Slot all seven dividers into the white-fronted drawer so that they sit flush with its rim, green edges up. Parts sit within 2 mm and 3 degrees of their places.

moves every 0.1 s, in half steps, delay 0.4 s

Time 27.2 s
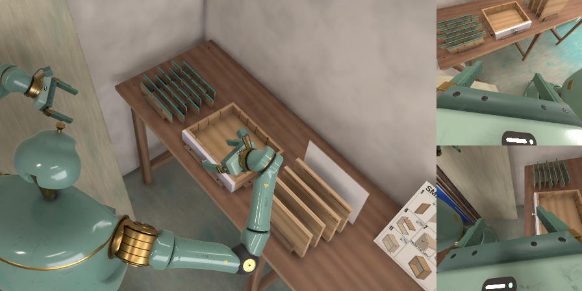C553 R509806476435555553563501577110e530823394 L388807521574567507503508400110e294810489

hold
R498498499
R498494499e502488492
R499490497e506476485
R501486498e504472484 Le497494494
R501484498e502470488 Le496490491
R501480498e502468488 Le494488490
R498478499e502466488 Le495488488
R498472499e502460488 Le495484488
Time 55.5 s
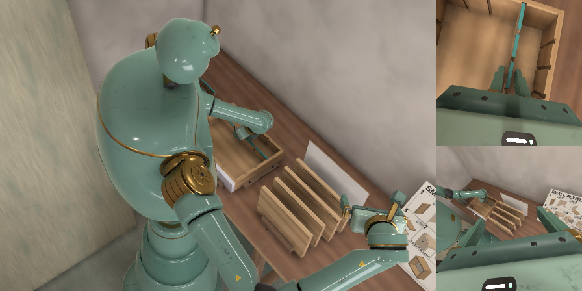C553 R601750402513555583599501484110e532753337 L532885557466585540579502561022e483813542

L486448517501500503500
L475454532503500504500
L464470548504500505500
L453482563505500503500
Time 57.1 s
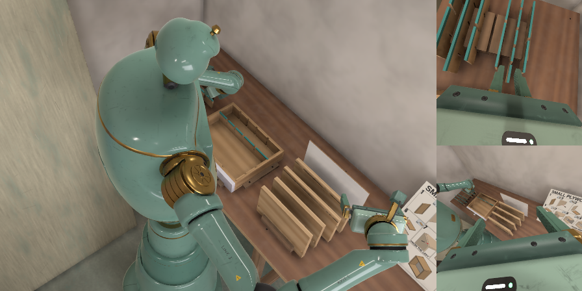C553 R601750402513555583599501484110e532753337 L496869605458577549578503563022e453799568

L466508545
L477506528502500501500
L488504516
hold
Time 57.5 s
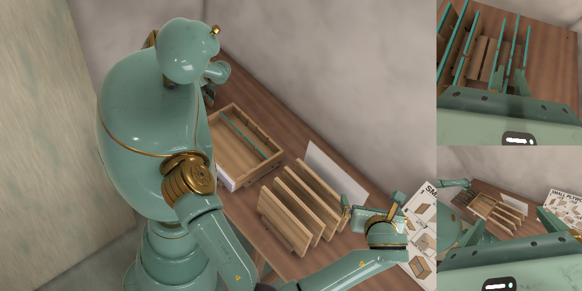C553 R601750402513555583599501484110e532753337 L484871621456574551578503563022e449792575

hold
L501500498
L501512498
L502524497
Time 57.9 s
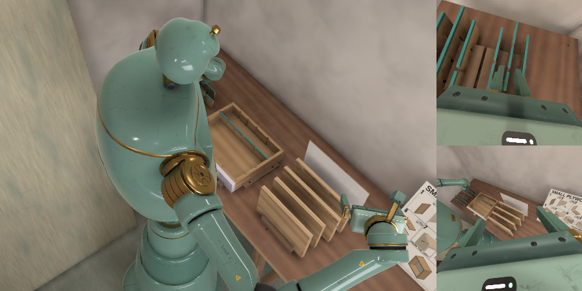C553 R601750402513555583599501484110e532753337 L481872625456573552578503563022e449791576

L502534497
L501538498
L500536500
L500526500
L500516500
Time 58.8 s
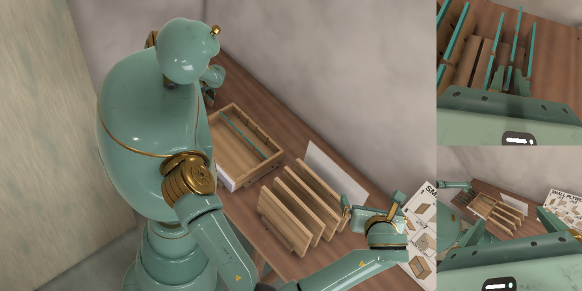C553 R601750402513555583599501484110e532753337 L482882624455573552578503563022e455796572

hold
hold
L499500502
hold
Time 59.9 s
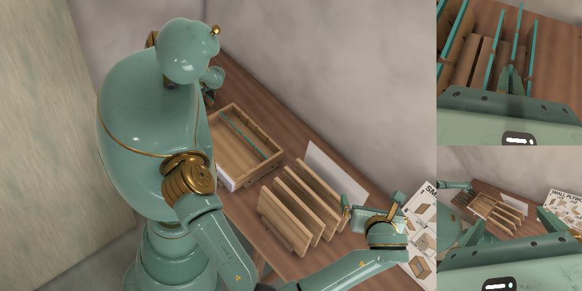C553 R601750402513555583599501484110e532753337 L482883624456573552578503563005e455796573

L500442500500502500500
L501456494500506500500
L504468489502512501500
L507480483502520501500
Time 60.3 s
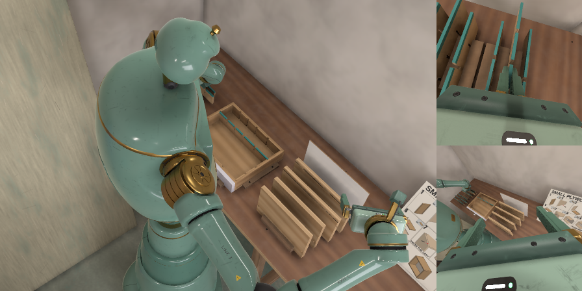C553 R601750402513555583599501484110e532753337 L482873624456573552578502563005e448791576

L510488478500528500500
L514496471500532500500
L516498468500536500500
L516500468500538500500
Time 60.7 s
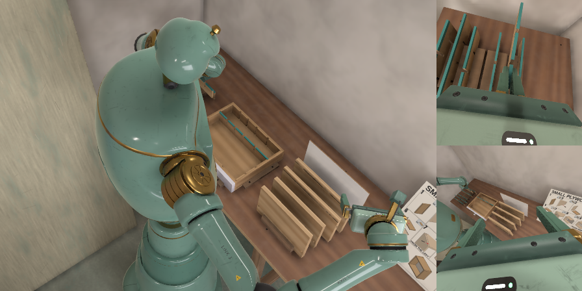C553 R601750402513555583599501484110e532753337 L483864623460573555582502557005e443786578

L516500468500538500500
L515502465498538499500
L515500465500538500500
L515500465500538500500
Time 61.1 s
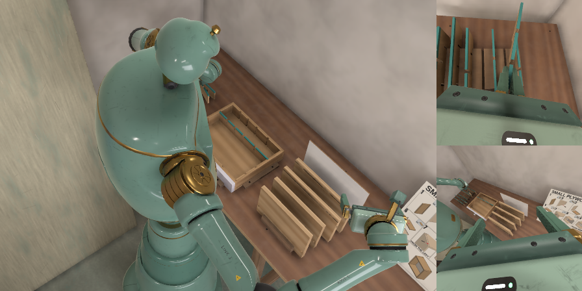C553 R601750402513555583599501484110e532753337 L486863617476573564594502534005e439781580

L517500466498538499500
L516500463498538499500
L516500463501536498500
L516500463501538498500
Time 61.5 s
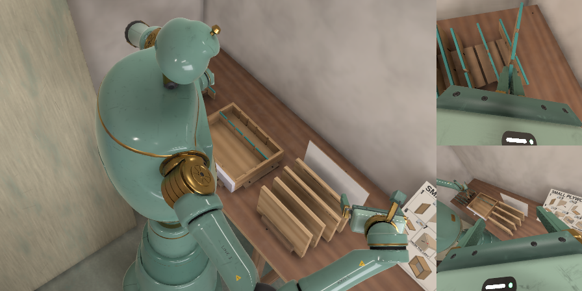C553 R601750402513555583599501484110e532753337 L489863609495573568600502505005e437775582

L516500463500538500500
L515500465500538500500
L514500462498538499500
L514498462498538499500
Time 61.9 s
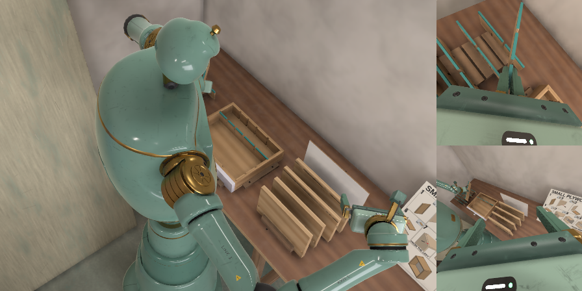C553 R601750402513555583599501484110e532753337 L493863602516573567597501476005e437771585

L514498462499536497500
L514500462501538498500
L513500461500538500500
L513500461500538500500
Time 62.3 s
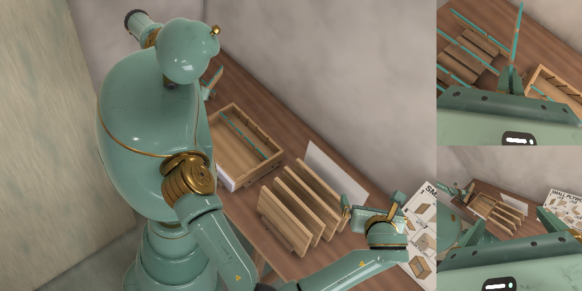C553 R601750402513555583599501484110e532753337 L497863593535573558585501448005e438767587

L514500459498538499500
L515498460498538499500
L513498461500538500500
L511500460500538500500
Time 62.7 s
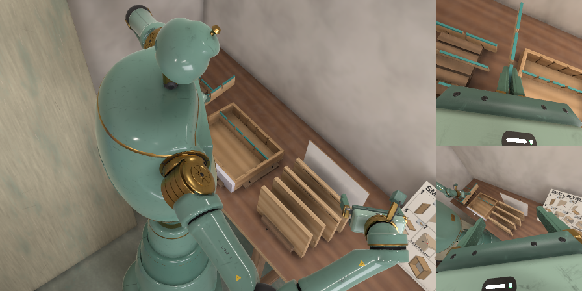C553 R601750402513555583599501484110e532753337 L500863585550573546567501426005e439765589

L513500461498538499500
L514498459498538499500
L511498460498538499500
L511498460499538497500
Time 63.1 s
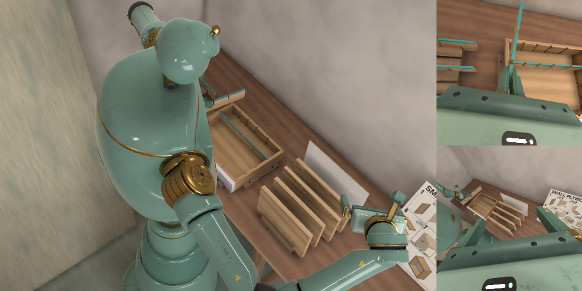C553 R601750402513555583599501484110e532753337 L503863576562573529542500409005e441762590

L509500459500538500500
L510500458500538500500
L509498459498538499500
L511498460498538499500
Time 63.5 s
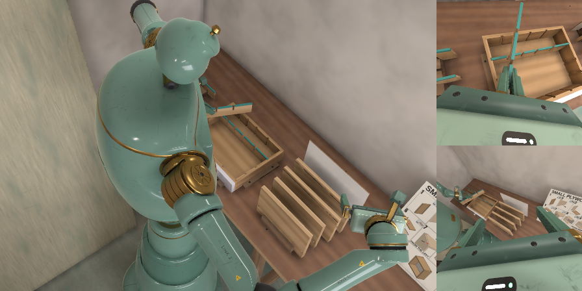C553 R601750402513555583599501484110e532753337 L506863567568573509514499401005e443761591

L509498459500538500500
L506498460500538500500
L506498460498538499500
L506502460498538499500
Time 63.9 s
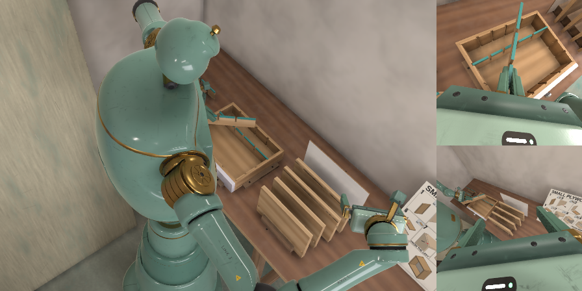C553 R601750402513555583599501484110e532753337 L508863557567573489484499401005e445761592

L508504461500536500500
L507506463500534500500e519516499
L504506468500530500500e537506507
L502508471499528502500
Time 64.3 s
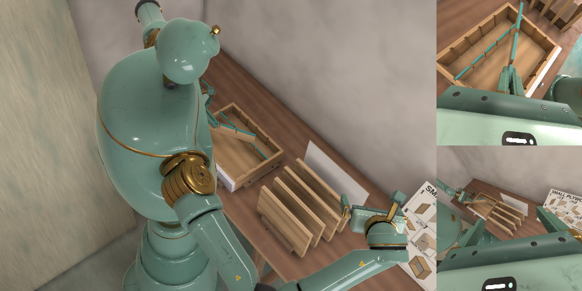C553 R601750402513555583599501484110e532753337 L510863548561573469456499410005e447762592

L502510471499528502500
L502510476497524501500
L501510482498520499500
L498510487500512500500
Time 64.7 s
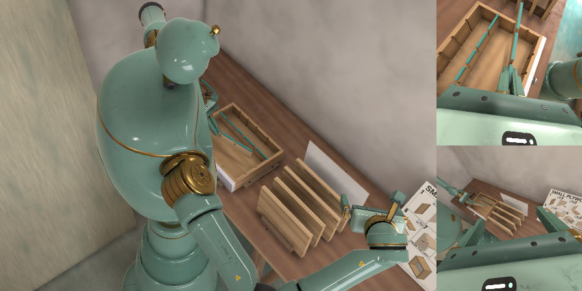C553 R601750402513555583599501484110e532753337 L511865540551573455435499424005e454765593

L498508495
L499504497500502500500
hold
hold
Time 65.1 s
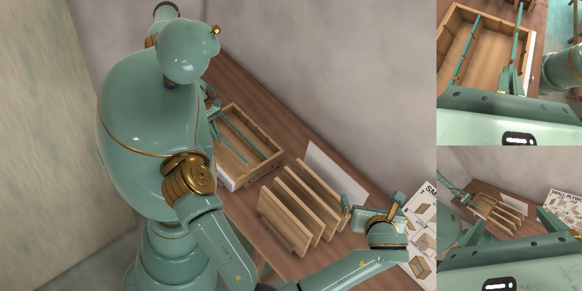C553 R601750402513555583599501484110e532753337 L512868536543573446423498436005e464765594

L505502503503502499500
L508506507505502498500
L508506507
L506504506503502499500
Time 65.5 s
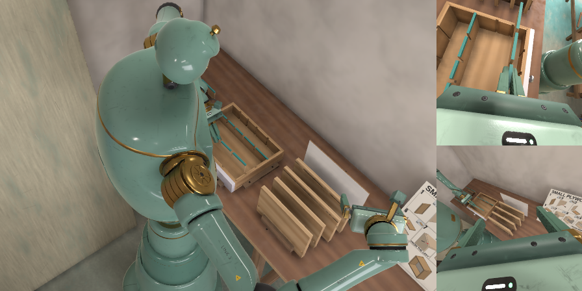C553 R601750402513555583599501484110e532753337 L512869535542573446422498437005e465766594

hold
hold
hold
L499500502
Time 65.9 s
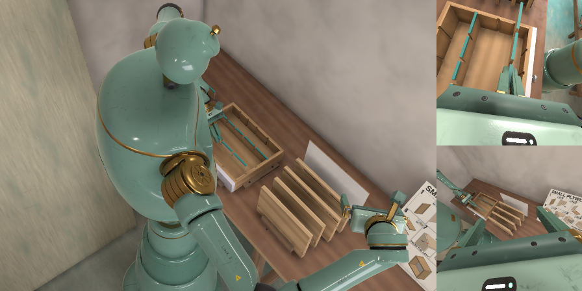C553 R601750402513555583599501484110e532753337 L514870536542574447421500438005e466766594

L501502503
L501502503
L499502502
L498504499
L498506499
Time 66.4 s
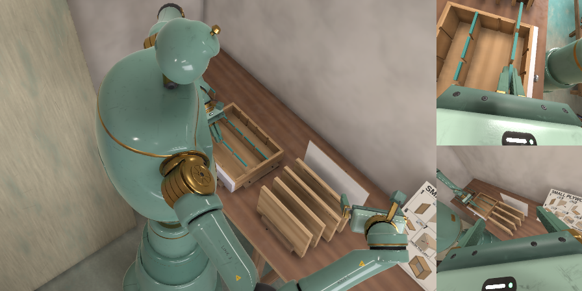C553 R601750402513555583599501484110e532753337 L514870537541574447421501439005e466766594

L500508500
L500510500
L500510500
L500510500
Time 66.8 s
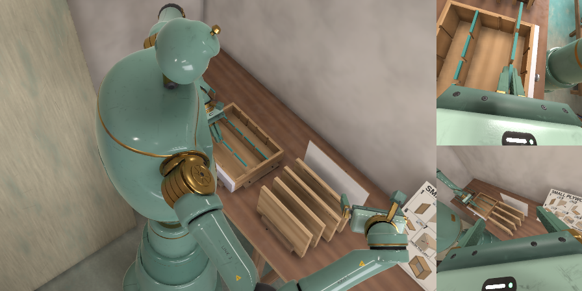C553 R601750402513555583599501484110e532753337 L514871537541574447421501439005e467767593

L500510500
L500510500
L500510500501500498500
L499510502
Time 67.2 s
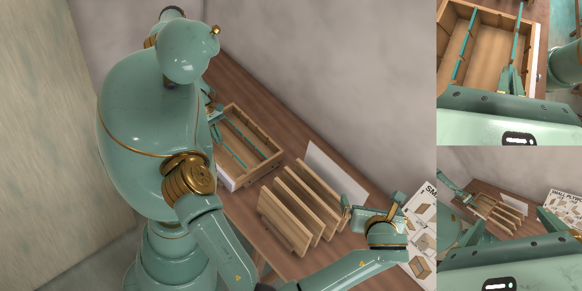C553 R601750402513555583599501484110e532753337 L514873537541574447421501439005e467769593

L499510502
L500510500
L500512500
L500512500
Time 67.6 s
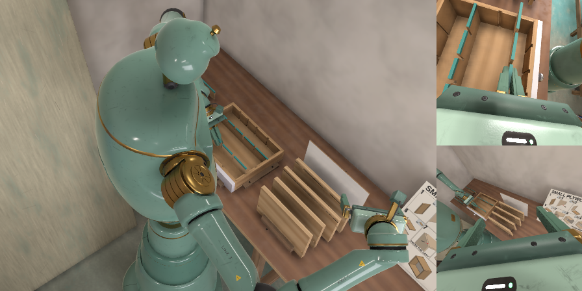C553 R601750402513555583599501484110e532753337 L514876537542574448421501439005e468771592

L500510500e496510495
L500508500
L499510502
L500510500
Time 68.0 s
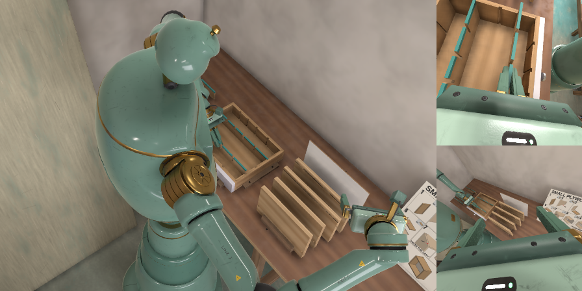C553 R601750402513555583599501484110e532753337 L514878537542574448421502439005e469773591

L500510500
L497510501
L500510500
L500510500
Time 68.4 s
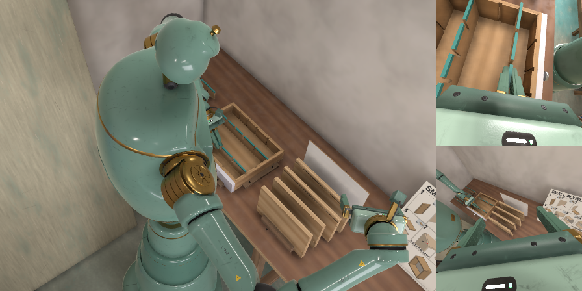C553 R601750402513555583599501484110e532753337 L514881537542574448421502439005e468775590

L500508500
hold
hold
L500500500500498500517
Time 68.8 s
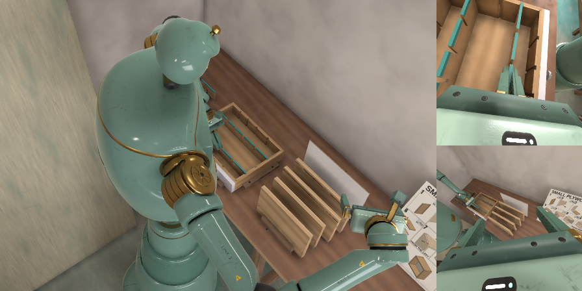C553 R601750402513555583599501484110e532753337 L514883537542574448421502439005e469777589

hold
L498500499500500500500
hold
L500500500
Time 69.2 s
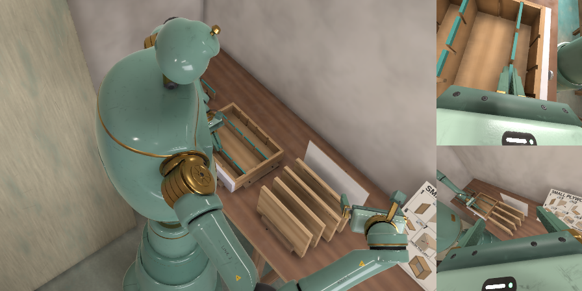C553 R601750402513555583599501484110e532753337 L514884537542574448421502439005e469777589

hold
Le512496502
L499496502
L500486500
L498474499
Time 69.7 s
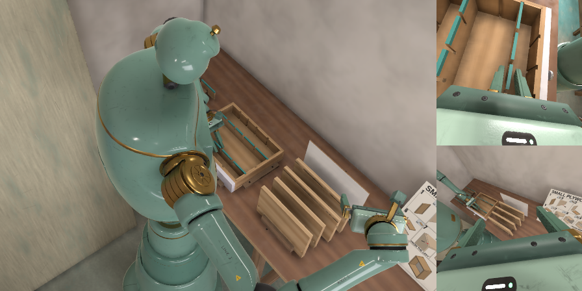C553 R601750402513555583599501484110e532753337 L514884537542574448421501438022e469777588

L500460500
L500448500
L501448507500494500500
L499456513500486500500
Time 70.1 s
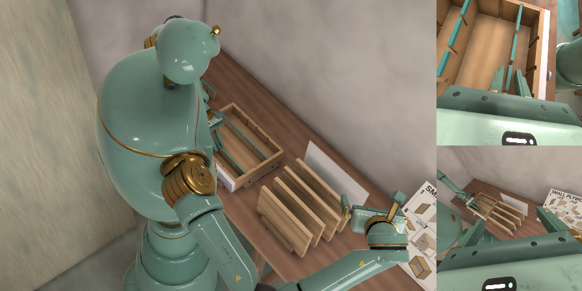C553 R601750402513555583599501484110e533753337 L514881537542574448421502438022e469775590

L497470521498480499500
L496482528498474499500e459488500
L497492535500468500500e463492497
L495498541500466500500e471494498
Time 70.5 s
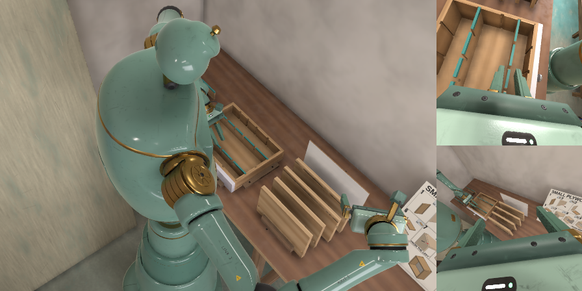C553 R601750402513555583599501484110e533753337 L514870539545574451425501434022e462767593

L494500543500464500500
L494502543501462498500
L494502543501464498500
L494500543500464500500
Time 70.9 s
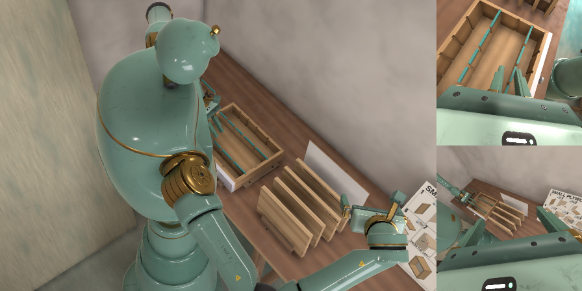C553 R601750402513555583599501484110e532753337 L513868546555574462442501419022e454765593

L492500543500462500500
L492500543500462500500
L493500542500464500500
L493500542500464500500
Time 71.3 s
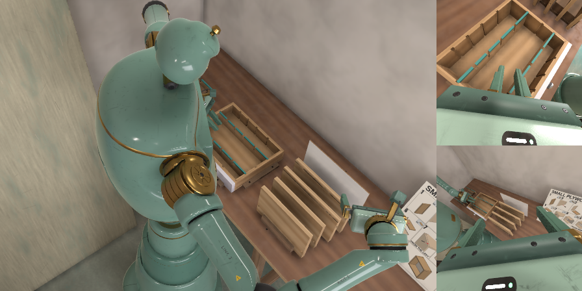C553 R601750402513555583599501484110e532753337 L511868556564574478467501406022e452763593

L492500543500462500500
L490500542500462500500
L490500542503464499500
L490500542503464499500
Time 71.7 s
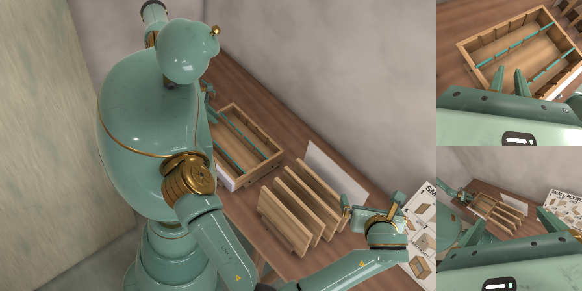C553 R601750402513555583599501484110e532753337 L510868565567574497495501400022e451763593

L490500542500464500500
L487500543500462500500
L487500543500462500500
L488500542502464501500
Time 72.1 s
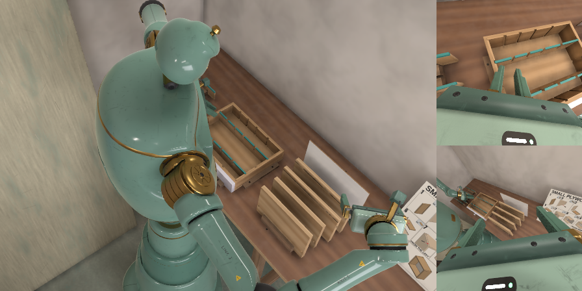C553 R601750402513555583599501484110e532753337 L508868575566574517523502403022e450763593

L488500542502464501500
L488500542500464500500
L488500542500464500500
L486500541500464500500
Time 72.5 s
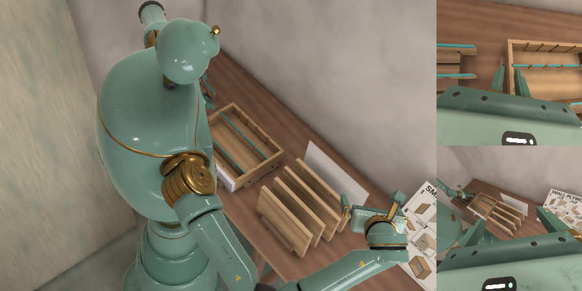C553 R601750402513555583599501484110e532753337 L505868585558574535549502413022e449764592

L485500540500464500500
L486500541502462501500
L486500541502462501500
L486498541500464500500
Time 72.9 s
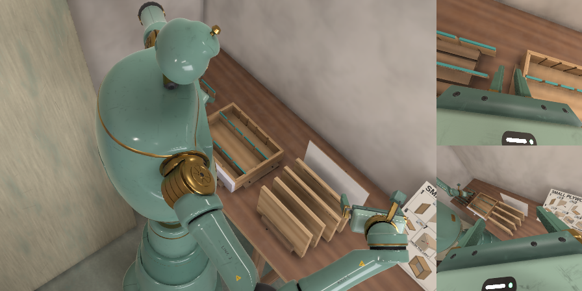C553 R601750402513555583599501484110e532753337 L502868594547574549572501430022e449765592

L486498541500464500500
L485500540502464501500
L486500538502464501500
L486498538500464500500
